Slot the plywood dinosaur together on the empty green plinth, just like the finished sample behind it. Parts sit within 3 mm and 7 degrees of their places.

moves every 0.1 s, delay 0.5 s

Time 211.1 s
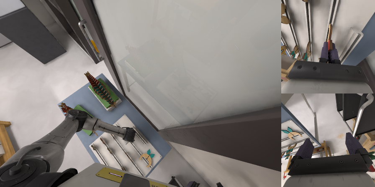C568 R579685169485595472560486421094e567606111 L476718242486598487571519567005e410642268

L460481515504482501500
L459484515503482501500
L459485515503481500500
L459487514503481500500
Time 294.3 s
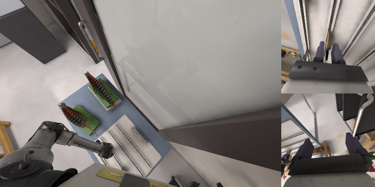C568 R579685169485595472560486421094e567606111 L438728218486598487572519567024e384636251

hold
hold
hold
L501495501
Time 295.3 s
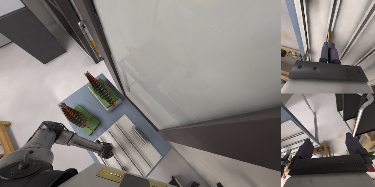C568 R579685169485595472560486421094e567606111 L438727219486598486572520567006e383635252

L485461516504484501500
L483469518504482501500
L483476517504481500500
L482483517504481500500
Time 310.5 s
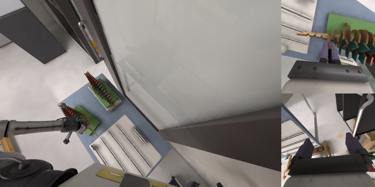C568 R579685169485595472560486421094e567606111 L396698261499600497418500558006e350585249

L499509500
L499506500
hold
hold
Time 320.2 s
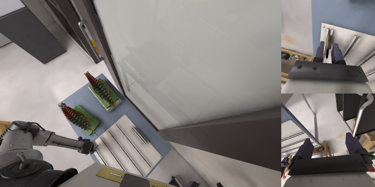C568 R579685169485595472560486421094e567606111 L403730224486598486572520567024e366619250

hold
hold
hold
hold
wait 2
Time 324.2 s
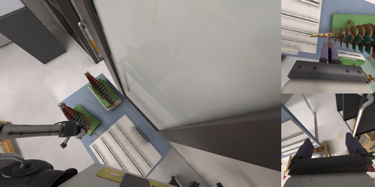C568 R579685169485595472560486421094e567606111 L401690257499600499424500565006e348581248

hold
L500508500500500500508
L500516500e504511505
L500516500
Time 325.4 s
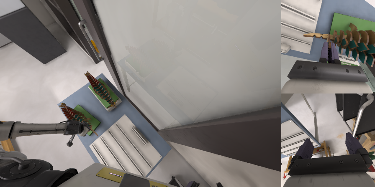C568 R579685169485595472560486421094e567606111 L401700258500600500418500558006e351589250

L500507500
hold
hold
hold
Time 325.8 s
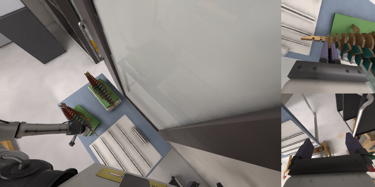C568 R579685169486595472560486421094e567606111 L401705258500600500418500558006e352594250

hold
L500500500500500500510
L500500500500500500507
hold
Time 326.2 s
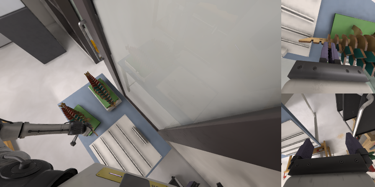C568 R579685169485595472560486421094e567606111 L401707258500600500418500558006e353595250

hold
L500499500
L500495500
L501487499
L501476499
L503471495500503500500
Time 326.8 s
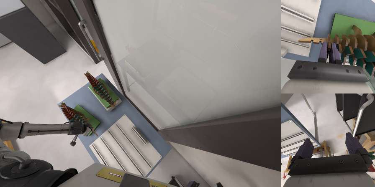C568 R579685169485595472560486421094e567606111 L401707258500600500418500558015e353595250

L507478486499510500500
L513490477498516501500
L516501473498518501500
L516506473498519501511
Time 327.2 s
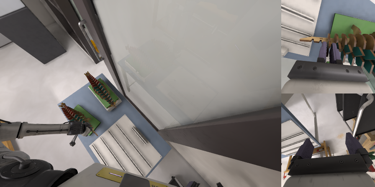C568 R579685169485595472560486421094e567606111 L401704258500600500418500558013e351591250

L515509473498519501500
L515510473498519501500
L515511473498518501500
L515510474498518501500
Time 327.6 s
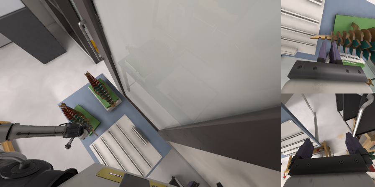C568 R579685169485595472560486421094e567606111 L405696251499600498429500570013e351590249

L515510474498519501500
L514510474498519500500
L514510473498519500500e512523500
L515510473497518501500
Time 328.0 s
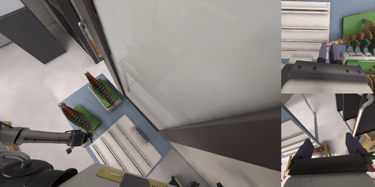C568 R579685169486595472560486421094e567606111 L411700240497600496451502587013e354599248

L516510474497518501500
L515510474497518500500
L514510473497519500500
L515510474497519500500
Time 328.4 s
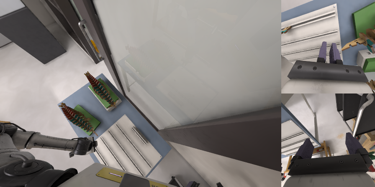C568 R579685169486595472560486421094e567606111 L417704229495600495477504597020e358609247

L515510473497518500500
L515510474497518500500
L515510474497518500500
L515510474496518499500
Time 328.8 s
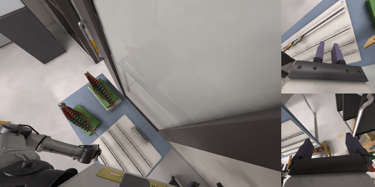C568 R579684169486595472560486421094e567606111 L423708219492599493500507600024e363616247

L514510473496519499500
L514510474496519500500e525521498
L515511474496518500500e527521497
L515511475497517499500e526520495
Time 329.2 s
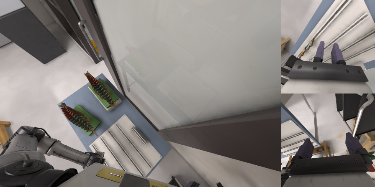C568 R579684169486595472560486421094e567606111 L429712208490599491527512596024e370626244

L512510477497515499500
L510510482497513499500
L507510490498508500500
L503508495
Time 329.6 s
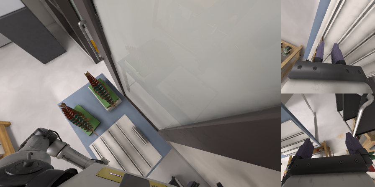C568 R579684169486595472560486421094e567606111 L436717195487598488555517582024e382638242

L500504498
L500501500500500500500
hold
hold
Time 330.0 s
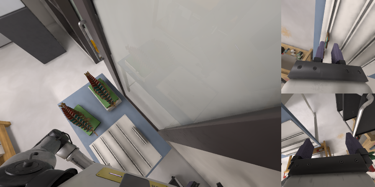C568 R579685169486595472560486421094e567606111 L441722186486598487571519568024e390644240

L499504499
L498508499
L497513498
L497517498
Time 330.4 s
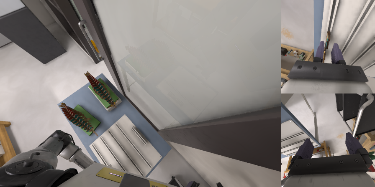C568 R579685169485595472560486421094e567606111 L441723186486598487572519567024e391644240

L497516498499501500500
L499510499
L499505500
hold
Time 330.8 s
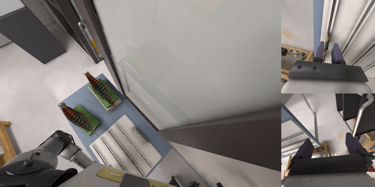C568 R579685169485595472560486421094e567606111 L441726185486598487572520567024e392645239

L500500500
L500500500500500500476
hold
hold
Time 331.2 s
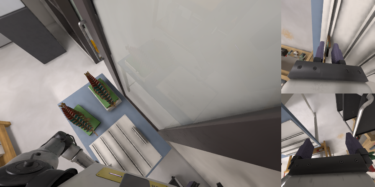C568 R579685169486595472560486421094e567606111 L440731185485598486572520566024e393646238

hold
hold
hold
hold
hold
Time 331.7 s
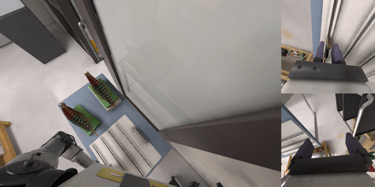C568 R579685169485595472560486421094e567606111 L440732185486598486572520566018e393646238

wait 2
L501494501
L501489502500500500500
L499484507501496500500
L497482513502492500500
L492481519503487501500
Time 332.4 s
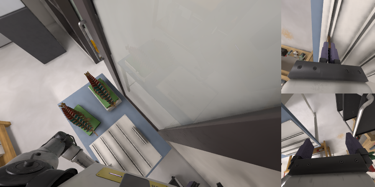C568 R579685169485595472560486421094e567606111 L440731185486598486572520566006e393646238

L490483523504484501500
L487484524504482501500
L487484525504482500500e477480509
L487485526504482500500
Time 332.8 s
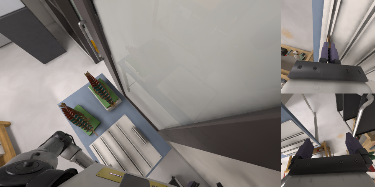C568 R579685169485595472560486421094e567606111 L440727186486598486571520568006e391644239

L488486526503482500500
L487486525503482501500
L487486525503482501500
L487486525503481500500
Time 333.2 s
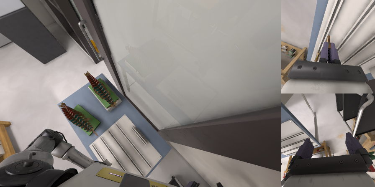C568 R579685169485595472560486421094e567606111 L436720195487599488554517582006e381637241

L487486525503481500500
L487486525503482500500
L488486525503482500500
L487486524503482500500
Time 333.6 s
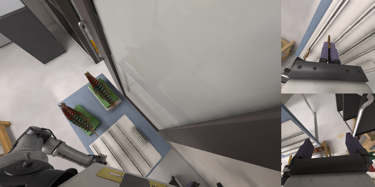C568 R579685169485595472560486421094e567606111 L431713206490599490530513595006e372628244

L487486525503482500500
L487486525503481499500
L487487525503481499500
L487487525502482500500
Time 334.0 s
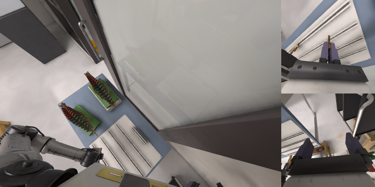C568 R579685169485595472560486421094e567606111 L424707218492599492500508600006e362616246

L488487525502482500500
L487487526502482499500
L486487525502482499500
L487487525502481499500
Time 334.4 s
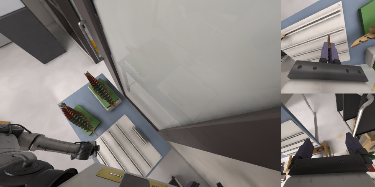C568 R579685169485595472560486421094e567606111 L419701228495600495473504596006e356605247

L488488525502481499500
L487489525502482499500
L487491524502483499500
L490498520502485499500
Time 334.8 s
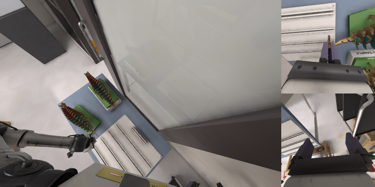C568 R579685169485595472560486421094e567606111 L414696238497600496451502587006e353598248

L493506514501489499500
L497512507
L499512502500498500500
L500508500
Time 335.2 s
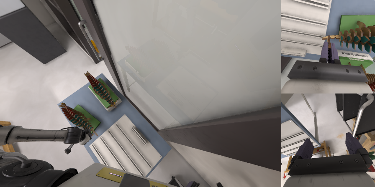C568 R579685169485595472560486421094e567606111 L409690248499600498429500570006e350588248

hold
hold
hold
L500507500500501500508
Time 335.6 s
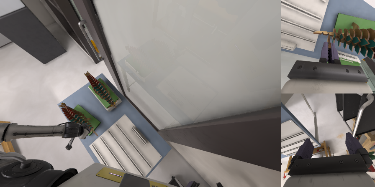C568 R579685169485595472560486421094e567606111 L406693255500600500419500558006e350587249

L500513500
L501514499
L500512499
L500511500
